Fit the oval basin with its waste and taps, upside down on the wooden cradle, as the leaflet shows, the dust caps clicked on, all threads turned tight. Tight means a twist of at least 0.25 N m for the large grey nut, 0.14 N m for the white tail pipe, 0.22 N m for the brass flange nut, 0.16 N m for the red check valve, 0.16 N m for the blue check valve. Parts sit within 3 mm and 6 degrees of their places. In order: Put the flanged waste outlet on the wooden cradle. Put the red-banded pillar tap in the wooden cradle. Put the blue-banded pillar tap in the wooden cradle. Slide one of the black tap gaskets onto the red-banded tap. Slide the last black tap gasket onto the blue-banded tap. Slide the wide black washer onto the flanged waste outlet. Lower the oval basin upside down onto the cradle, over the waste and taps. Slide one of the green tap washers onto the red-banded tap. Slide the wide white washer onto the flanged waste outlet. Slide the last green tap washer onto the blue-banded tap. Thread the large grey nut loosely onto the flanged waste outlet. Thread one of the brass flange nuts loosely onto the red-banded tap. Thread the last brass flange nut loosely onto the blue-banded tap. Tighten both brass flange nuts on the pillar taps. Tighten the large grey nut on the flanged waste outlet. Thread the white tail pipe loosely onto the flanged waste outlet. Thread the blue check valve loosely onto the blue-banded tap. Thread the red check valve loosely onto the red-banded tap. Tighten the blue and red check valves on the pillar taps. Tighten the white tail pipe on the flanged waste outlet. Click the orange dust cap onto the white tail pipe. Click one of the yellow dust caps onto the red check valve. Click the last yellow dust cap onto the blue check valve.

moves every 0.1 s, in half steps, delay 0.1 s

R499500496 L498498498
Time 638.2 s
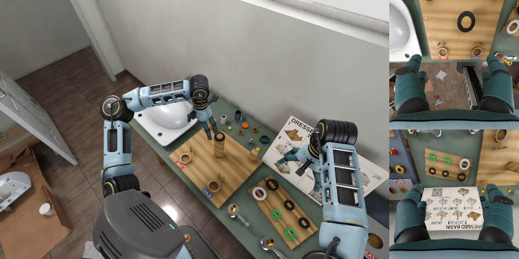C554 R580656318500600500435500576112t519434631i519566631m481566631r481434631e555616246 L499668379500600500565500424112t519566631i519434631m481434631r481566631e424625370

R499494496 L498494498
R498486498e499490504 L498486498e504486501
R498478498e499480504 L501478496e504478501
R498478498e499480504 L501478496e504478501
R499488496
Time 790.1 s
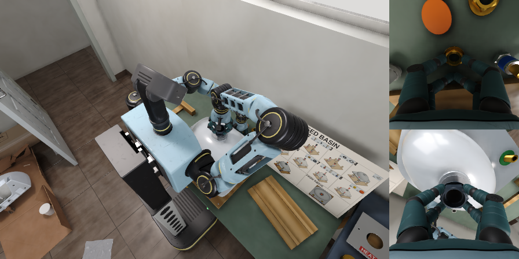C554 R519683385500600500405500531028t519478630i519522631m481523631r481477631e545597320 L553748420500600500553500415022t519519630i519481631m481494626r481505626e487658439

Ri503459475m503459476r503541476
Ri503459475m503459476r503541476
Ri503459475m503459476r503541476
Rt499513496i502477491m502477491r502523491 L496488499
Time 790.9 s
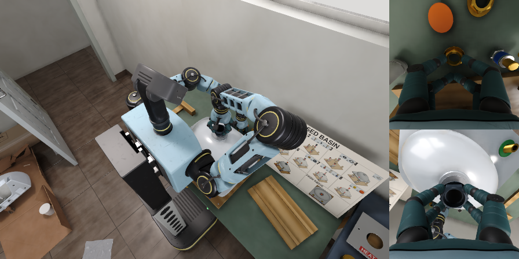C554 R519683385500600501407500536033t519475631i519525631m481526631r481474631e545596320 L552738421500600500554500416022t519519630i519481631m481494626r481505626e485651443

Rt499492500i500508500m500508500r500492500 L457354532
Rt499495500i500505500m500505500r500495500 L438362545500496502500e429412556
Rm500502500r500498500 L413384566500494502500e409420563
L393412581500494502500e386436570
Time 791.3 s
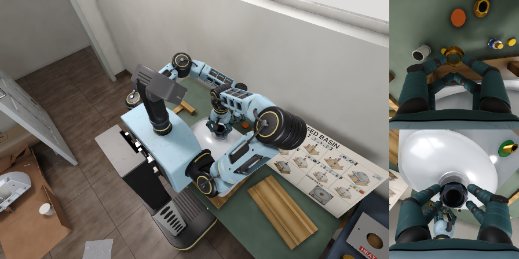C554 R519683385500600501407500536047t518469631i519531631m481532631r481468631e545596320 L543716428501600501555500417022t519519630i519481631m481494626r481505626e474637453

L377434592500494502500e372454569
R498488500 L370446597500494502500e361468562
R498466500498498500500 L366452599499492504500e354480553
R509448505500482500500t500504500i500495500m500495500r500505500 L366454599499492504500e352492540
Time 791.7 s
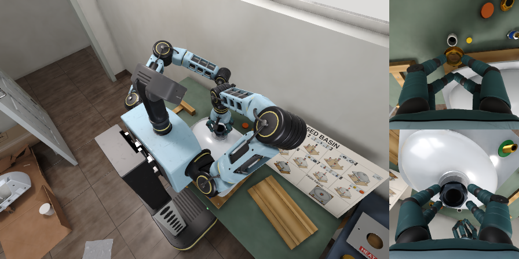C554 R519681385500600500406500535047t518469631i519531631m481532631r481468631e545596319 L522706445502600500558499419022t519519630i519481631m481494626r481505626e451630464

R526444514500454498500 L368456599499492504500e352502528
R545456525500424500500t500504500 L368456599500492502500e350514516
R559476535498400500500t500506499i500489498m500490498r500511498 L368456599499492504500e353526506
R569492541500386500500t501500500i500499500m500499500r500502500 L370456597499492504500
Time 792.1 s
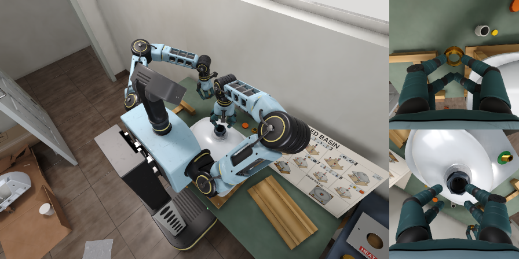C554 R525673389499600500400499500036t518474630i519525631m481526631r481474631e550600319 L501699462502600500562499422022t519519630i519481631m481494626r481505626e425631468

R570502543500378498500t500507499i500489498m500489498r500511498 L370456597499494504500
R573518541500376498500t500499501i500504501m500503501r500496501 L375460590499494504500
R573538541502376498500 L386464582502494502500
R573562541502376498500r500494501 L407470567502494502500
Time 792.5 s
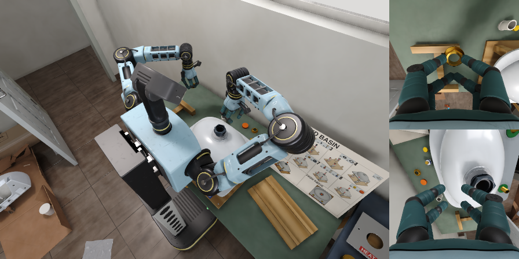C554 R537675397499600499424499435032t519475631i519523631m481524631r481476631e559610324 L480692477502600499565498424022t519519630i519481631m481494626r481505626e404640465

R573580541502376498500 L432476550
R573592541502376498500t500499500 L457484532
R573600541502378498500e526570540
R572608543502378498500 L489496504
